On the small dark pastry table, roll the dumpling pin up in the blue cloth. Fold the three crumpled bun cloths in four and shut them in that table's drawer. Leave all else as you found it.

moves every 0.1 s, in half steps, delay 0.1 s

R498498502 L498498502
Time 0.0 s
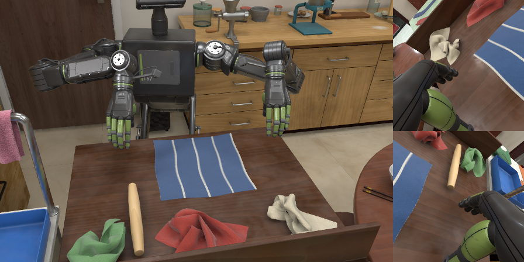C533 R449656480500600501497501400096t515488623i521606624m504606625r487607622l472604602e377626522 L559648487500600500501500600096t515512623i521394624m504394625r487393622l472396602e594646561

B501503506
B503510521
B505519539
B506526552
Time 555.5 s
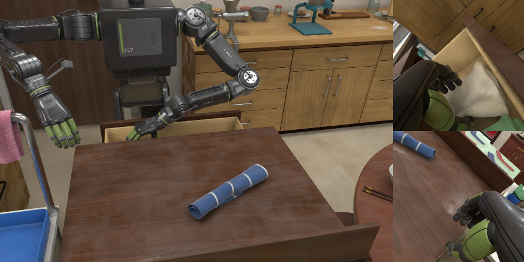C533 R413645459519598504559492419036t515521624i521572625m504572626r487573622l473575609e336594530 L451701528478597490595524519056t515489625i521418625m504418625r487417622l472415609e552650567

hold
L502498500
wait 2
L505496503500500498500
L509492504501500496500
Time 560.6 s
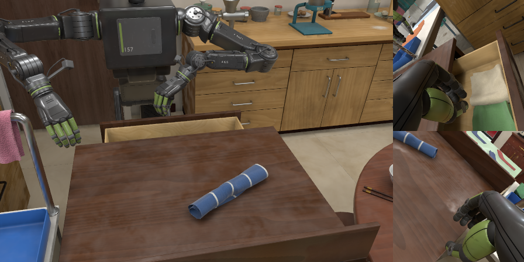C533 R412646463519598504559492419036t515521624i521572625m504572626r487573622l473575609e335594533 L472667539487599490584517552004t515463624i521444625m504444626r487443622l473441609e570631583

B443499500
B440499500
B443500500
B450500501
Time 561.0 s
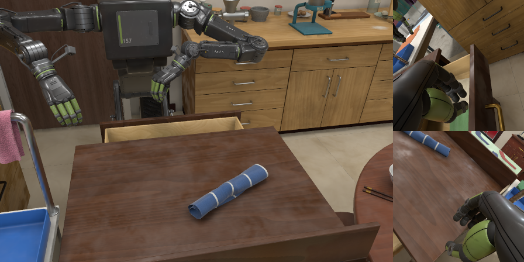C533 R407645489519598503559491420036t515521624i521572625m504572626r487573622l473575609e330594556 L467666565487598489584517551004t515463625i521444625m504444626r487443622l473441609e565631606

B460500501
L503500496 B473500500
B488500499
hold
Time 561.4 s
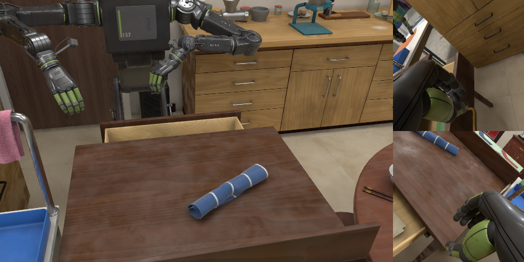C533 R404644505519598503559491420036t515521624i521572625m504572626r487573622l473575609e327594573 L464666581487598488584517551004t515463625i521444625m504444626r487443622l473441609e562631623

hold
hold
hold
hold
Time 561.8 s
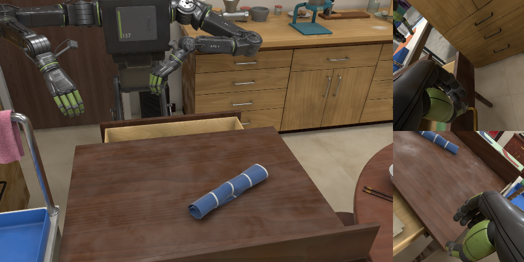C533 R404646503519598504559492419036t515521624i521572625m504572626r487573622l473575609e327594573 L464666578487599489584517552004t515463625i521444625m504444626r487443622l473441609e561631623

hold
hold
hold
hold
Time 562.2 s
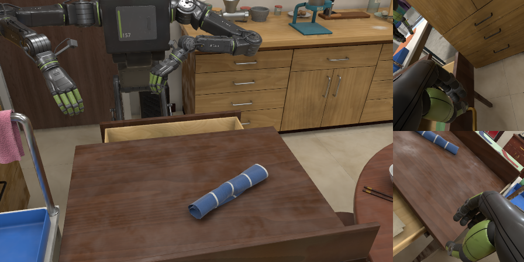C533 R404645503519598504559492420036t515521624i521572625m504572626r487573622l473575609e327594574 L464666579487599489584517552004t515463625i521444625m504444626r487443622l473441609e561631624

L500504502t500495500i500505500m500506500r500505500l500504500
L497512504r500506500l500505500
L497522504502498500500t500495500i500505500l500505500
L495528503502498498500t501490496i500506498m500503498
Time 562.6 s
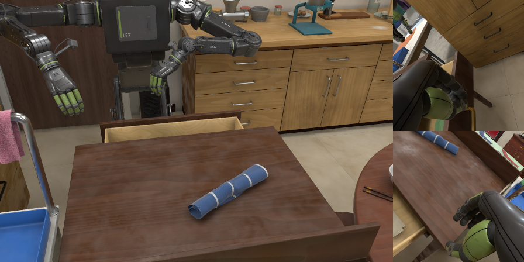C533 R404645503519598504559492420036t515521624i521572625m504572626r487573622l473575609e327594574 L464668579487599489584517552000t515459625i521447626m504449626r487448622l473445609e561632624

L495532503502498498500t502478491i499512495m501506497
L495536505502498498500t503476489i499513494m501506496
L497538505502498498500t502483493i499510496m500504498
L498538508502496500500t501493498i499506498m500502499
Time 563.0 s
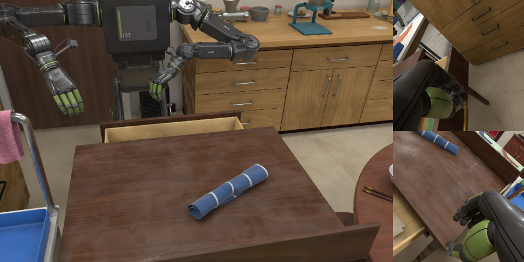C533 R404645503519598504559492420036t515521624i521572625m504572626r487573622l473575609e327594574 L463676580488599491583515553000t515454623i522448626m504450625r487449622l473447609e560636624

L498538508502490500500t500499499i499502499m500501500
L500538508500482502500t500499499m500501500
L500540510498478502500m500501500
L500540510498476502500
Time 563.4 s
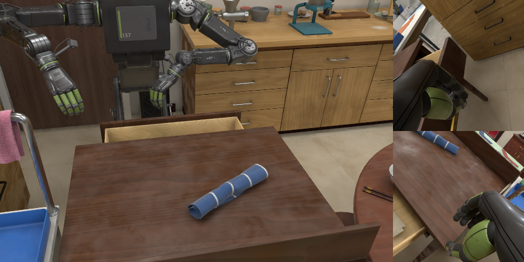C533 R404645503519598504559492420036t515521624i521572625m504572626r487573622l473575609e327594574 L463684581488599491578515561000t515457624i522447626m504450625r487449622l473447609e558641628

L502538511498476502500
L502536509498474502500
L503532507498474502500
L503528505498474502500
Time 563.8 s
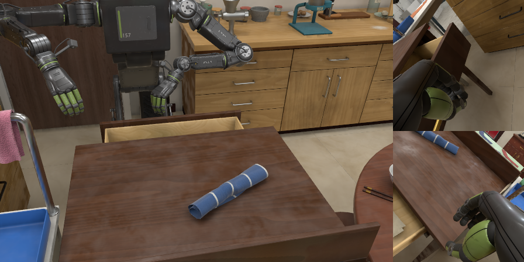C533 R404645503519598504559492420036t515521624i521572625m504572626r487573622l473575609e327594574 L463693582489599487565517574000t515457624i522448626m504450625r487449622l473447609e555649636

L505524503496474501500
L507522504496474501500
L507520504498474502500e484522529
L510518502498474502500e483520525
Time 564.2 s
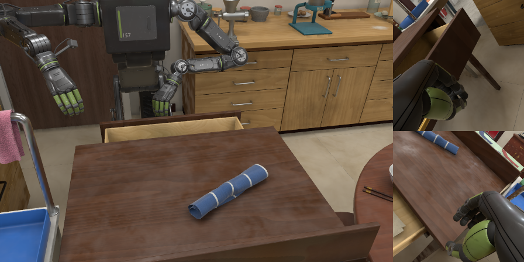C533 R404645503519598504559492420036t515521624i521572625m504572626r487573622l473575609e327594574 L464698583490598483549519585000t515457624i522448626m504450625r487449622l473447609e551656644

L508516502496474501500
L510514500496474501500
L511510498496474501500
L511508496496474501500
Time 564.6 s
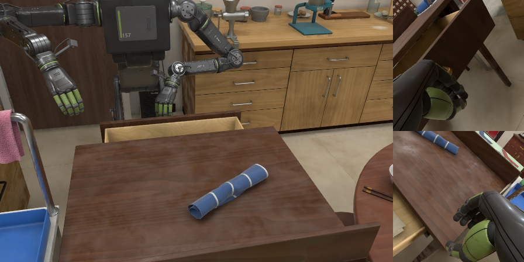C533 R404645503519598504559492420036t515521624i521572625m504572626r487573622l473575609e327594574 L467702582493598479531522592000t515457624i522448626m504450625r487449622l473447609e547660650

L511506494496476501500
L512504492496480501500
L512502492496484499500
L509500494498488500500
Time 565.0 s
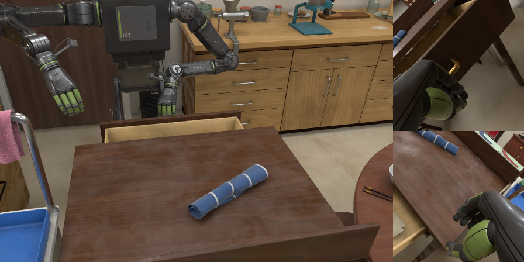C533 R404645503519598504559492420036t515521624i521572625m504572626r487573622l473575609e327594574 L469703581496597475515525596000t515457624i522448626m504450625r487449622l473447609e542664654

hold
hold
hold
L500500498
L501500494498498500500
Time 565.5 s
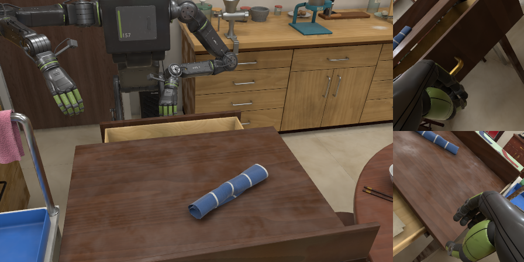C533 R404645503519598504559492420036t515521624i521572625m504572626r487573622l473575609e327594574 L470703580497597475511526596000t515457624i522448626m504450625r487449622l473447609e541665655

L502498490498496500500
L505498487498496500500
L505498483498496500500
L505500483498494500500
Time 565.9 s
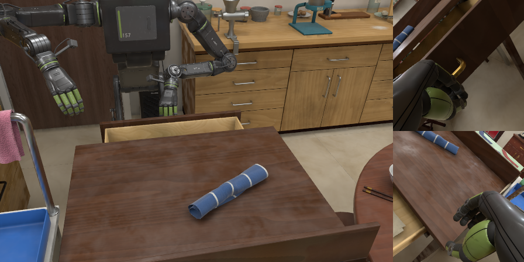C533 R404645503519598504559492420036t515521624i521572625m504572626r487573622l473575609e327594574 L470703577498596473509527596000t515457624i522448626m504450625r487449622l473447609e540666654

L505500483
L505498483498496502500e499500485
L506498479
L509500475498498500500
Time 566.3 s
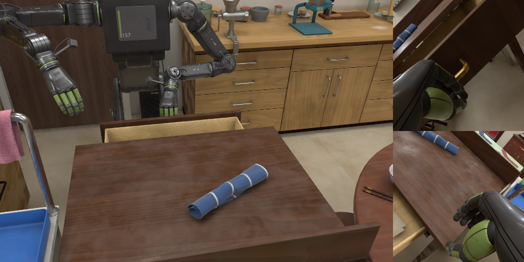C533 R404645504519598503559492420036t515521624i521572625m504572626r487573622l473575609e327594574 L471703574498596472506528596000t515457624i522448625m504452625r488452621l473447609e539667653

L509500473
L509498473500498500500
L509500475500498500500
L511500476498498500500m500498500
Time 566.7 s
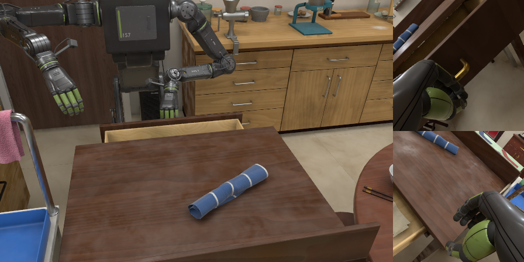C533 R404645504519598504559492420036t515521624i521572625m504572626r487573622l473575609e327594574 L472703570498596472505529596000t515457624i522448625m504452625r488452621l473447609e538667650

L511500476498498500500
L511500476500496500500
L511500476t500497499
L511500474500498500500i499503499
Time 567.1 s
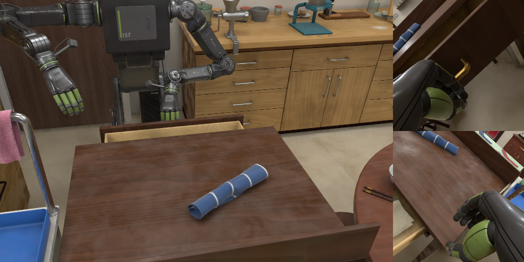C533 R404645504519598504559492420036t515521624i521572625m504572626r487573622l473575609e327594574 L473703566499596471503529596000t515457624i522448625m504452624r488452621l473447609e537668648

L511500474498498500500
L511500476m499498501
L511500476500498500500
L511500476500496500500
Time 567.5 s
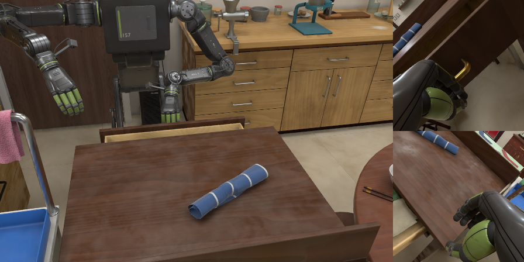C533 R404645504519598504559492420036t515521624i521572625m504572626r487573622l473575609e327594574 L474703561499595470502530595000t515458624i521448625m504452624r488452621l473447609e537668646

L513500476
L513500476
L513500476500498500500
L511502476498496500500
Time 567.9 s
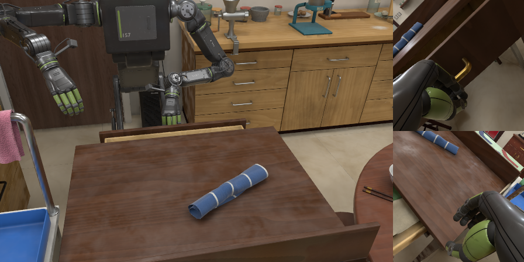C533 R404645504519598504559492420036t515521624i521572625m504572626r487573622l473575609e327594574 L475703557500595470501530595000t515458624i521448625m504453624r488452621l473447609e536669643

L511502476e502498482
L513502476
L513500476500498500500
L513500474500496500500
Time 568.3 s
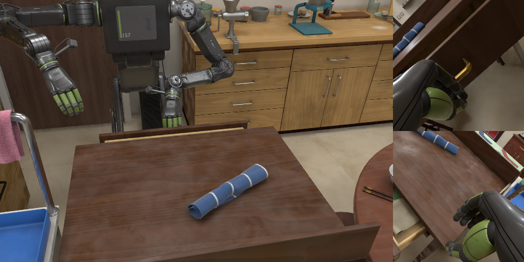C533 R404645504519598504559492420036t515521624i521572625m504572626r487573622l473575609e327594574 L476703553500595468499532595000t515458624i521448625m504453624r488451621l473447609e536669640

L513500474
L513502476500498500500
L511502478500498500500
L511502476500496500500
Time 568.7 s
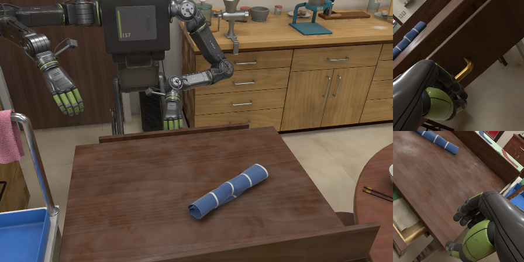C533 R404645504519598504559492420036t515521624i521572625m504572626r487573622l473575609e327594574 L477703549501595468498532595000t515458624i521448625m504453624r488451621l473447609e535669638

L513502476
L513502476500498500500
L513502478500498500500
L512502480
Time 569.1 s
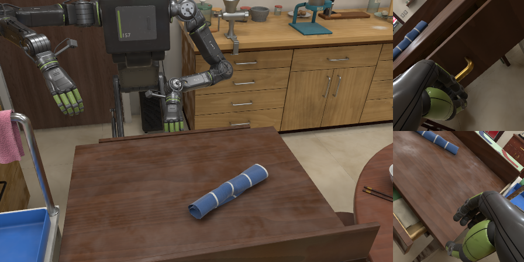C533 R404645504519598504559492420036t515521624i521572625m504572626r487573622l473575609e327594574 L478703545502594467496533594000t515458624i521448625m504453624r488451621l473447609e534669635

L511502484500498500500
L511500488
L508500491
hold
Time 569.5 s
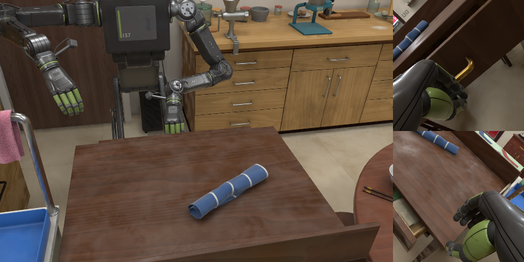C533 R404645504519598504559492420036t515521624i521572625m504572626r487573622l473575609e327594574 L478704542502594467496533594000t515458624i521448625m504453624r488451621l473447609e533669634

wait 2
L507500495
L508500491500498500500
L508500489
L509500487
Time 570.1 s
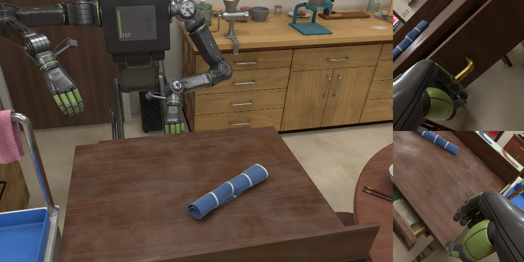C533 R404645504519598504559492420036t515521624i521572625m504572626r487573622l473575609e327594574 L479704542502594467495533594000t515458624i521448625m504453624r488451621l473447609e533669634

L509500487
L509500487
L509502487
L509502485t501497498
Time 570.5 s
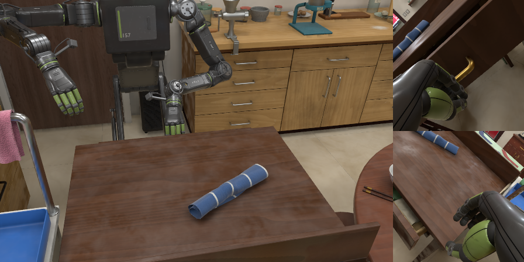C533 R404645504519598504559492420036t515521624i521572625m504572626r487573622l473575609e327594574 L479704540502594467495533594000t515458624i521448625m504453624r488451621l473447609e532669633

L511500488
L511502488m499497501
L511502488
L509502487
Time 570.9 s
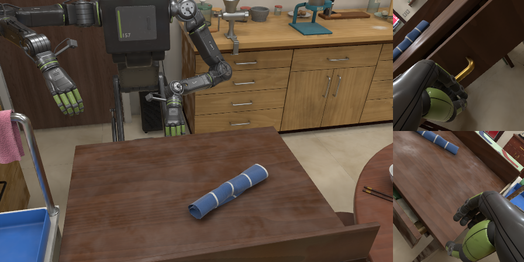C533 R404645504519598504559492420036t515521624i521572625m504572626r487573622l473575609e327594574 L479704538502594467495534594000t515458623i521448625m504453624r488451621l473447609e532669631

L509500487
L511500488m500496501
L511500488
L509502487
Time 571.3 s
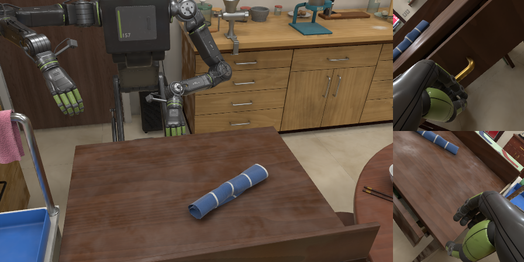C533 R404645504519598504559492420036t515521624i521572625m504572626r487573622l473575609e327594574 L480704536502594467495533594000t515458623i521448625m504454623r488451621l473447609e532669630

L509500487
L509500487
L509500485
L509500487
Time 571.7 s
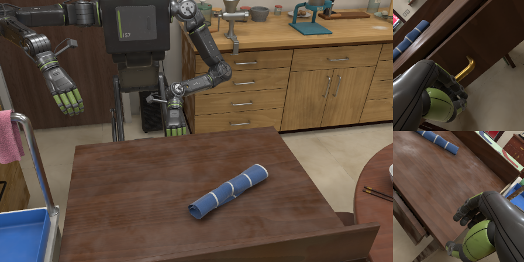C533 R404645504519598504559492420036t515521624i521572625m504572626r487573622l473575609e327594574 L480704534502594467495533594000t515458623i521448625m504453623r487450621l473447609e532669629

L509502487
L509502487e504494491
L509500487e504494489
L509500487500498502500e502496492
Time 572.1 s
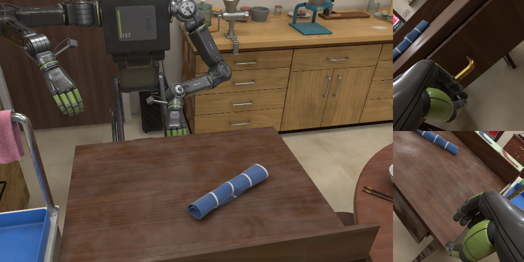C533 R404645504519598504559492420036t515521624i521572625m504572626r487573622l473575609e327594574 L481704532502594467495534594000t515458623i521448625m504453623r487450621l473447609e532668628

L509502487m500497502
L509502487500500500500
L509502487
L508502489
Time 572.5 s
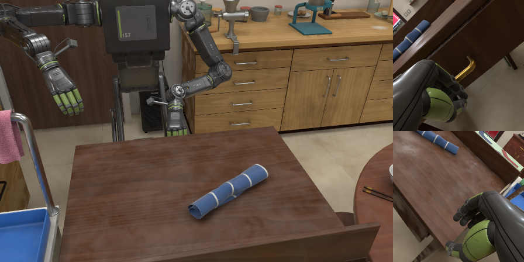C533 R404645504519598504559492420036t515521624i521572625m504572626r487573622l473575609e327594574 L481704530502594466494534594000t515458623i521448625m504453624r488450621l473447609e531668626

L508500489
L509502487
L509502487t500496499
L509502487
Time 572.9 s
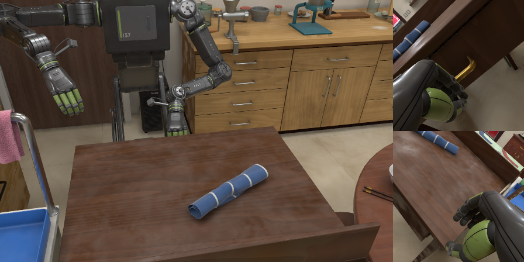C533 R404645504519598504559492420036t515521624i521572625m504572626r487573622l473575609e327594574 L482704528502594466495534594000t515458623i521448625m504453624r488451621l473447609e531668625

L509502487
L509502487
L511502486
L511502484m499495502
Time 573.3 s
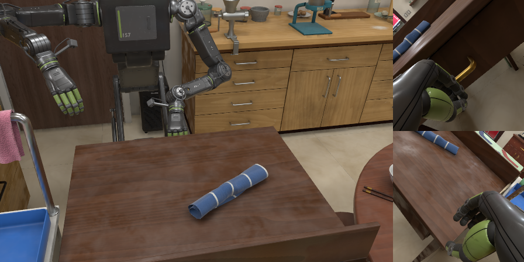C533 R404645504519598503559492420036t515521624i521572625m504572626r487573622l473575609e327594574 L482703527502594466494534594000t515459623i521448625m504455623r488452621l473447609e531668624

L511502484t500496499
L511502484
hold
hold
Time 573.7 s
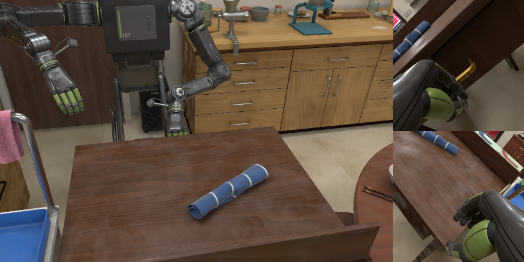C533 R404645504519598503559492420036t515521624i521572625m504572626r487573622l473575609e327594574 L482703526502594465494535594000t516460624i521449625m505458622r488455620l473447609e530668624

Rt500495500i500506500m500506500r500506500l500506500 L512502492t501497498m499491503r499494502l500499500
Rt500483500i500518500m500517500r500518500l500517499 L511502498t500508501i500491502m498481505r498487504l498490502
Rt500479500i500521500m500519500r500520500l499520498 L509502508504502501500t500528502i502473503m497464506r498466504l498477503
Rm500515499r500515500 L507500518504504501500t499541500i500460500m497454505r498456502l499465499
L504496519504506501500t500534499m498454502r498461500
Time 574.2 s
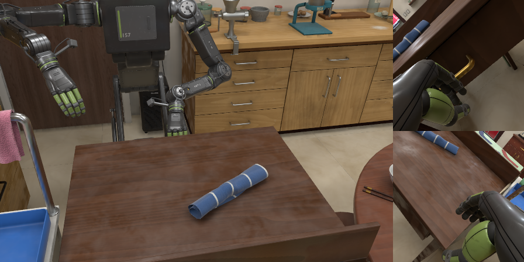C533 R404645504519598504559492420072t515504624i521591626m504589626r487591622l472593608e327594574 L482704529501594467495533594024t516476626i522431628m504444625r487440622l470430612e531668625

L503488515502506500500i499482497m500461498r501470499
Rm500501500 L501484515500506500500t501506499i499494499m501468496r501477498l501492497
L498484518500506498500t500501500m502473496r502479497l502492497
L497488524502508498500t499500500m502476496r502482495l501494498e520488504
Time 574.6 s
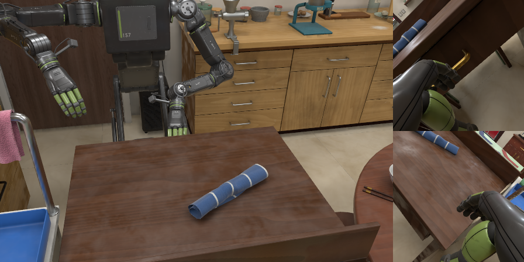C533 R404645504519598504559492420080t515499624i521594625m504594625r487595622l472596607e327594574 L481704535500595468497532595079t516502624i521406626m504410625r488406622l471408608e534668630

L496494530504508499500l501498499
L496492532504508501500m501495499r500497498
L493492533506508501500t500499500m499508502r499509502
L493490533506510499500m499513504r498511503
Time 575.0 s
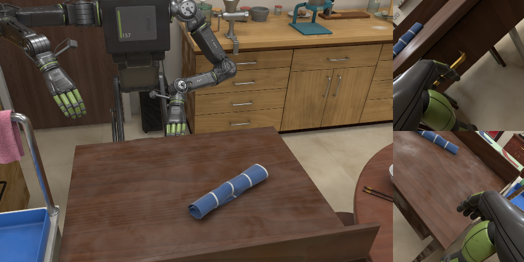C533 R404645503519598504559492419080t515499624i521594625m504594625r487595622l472596607e327594574 L480703541499595470503530595088t515502624i521406626m506391622r489394618l473405607e537666631

L496488532504510499500m499512503r499509503
L496484530504510501500
L494484531504510501500m499503500
L494480529504510499500
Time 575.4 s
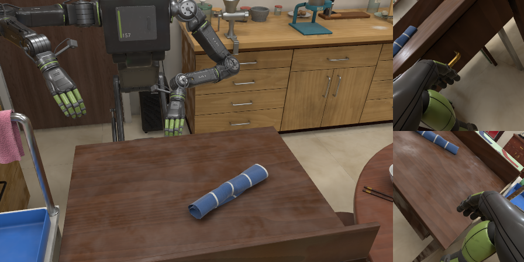C533 R404645503519598504559492420080t515499624i521594625m504594625r487595622l472596607e327594574 L479700548497597474510526596080t515501624i521406626m504405625r488405622l473405607e541664634

L494480529504510499500m500501500
L494478529504510499500
L494476529504510501500
L495476525504510501500
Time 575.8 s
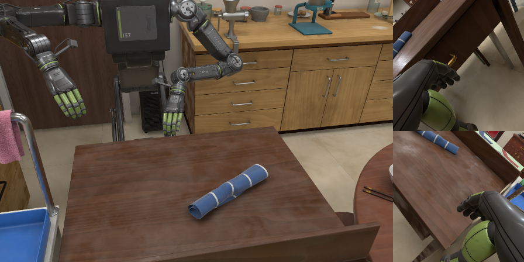C533 R404645503519598504559492420080t515499624i521594625m504594625r487595622l472596607e327594574 L477696554496597477517523596080t515501624i521406626m504406625r488405622l473405607e544661635

L496478522504508499500
L496484518504506499500
L497486514502504500500
hold
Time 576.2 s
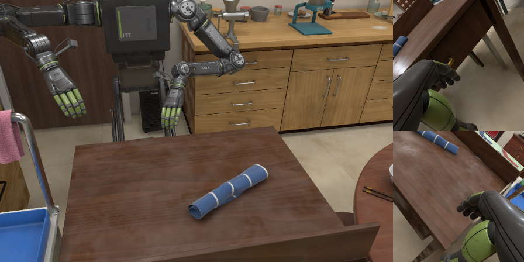C533 R404645503519598504559492420080t515499624i521594625m504594625r487595622l472596607e327594574 L476692558495598480523520595080t515501624i521406626m504406625r488405622l473405607e547659635

hold
hold
hold
hold
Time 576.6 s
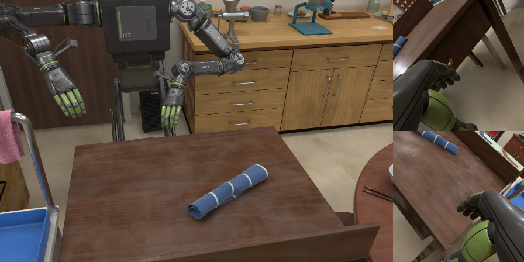C533 R404645503519598504559492420080t515499624i521594625m504594625r487595622l472596607e327594574 L476692559495598480523520595080t515501624i521406626m504406625r488405622l473405607e547658635

hold
hold
L500498502
hold
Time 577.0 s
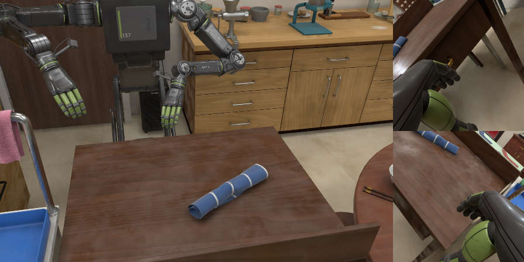C533 R404645503519598504559492420080t515499624i521594625m504594625r487595622l472596607e327594574 L476692559495598480523520595080t515501624i521406626m504406625r488405622l473405607e547658635

done
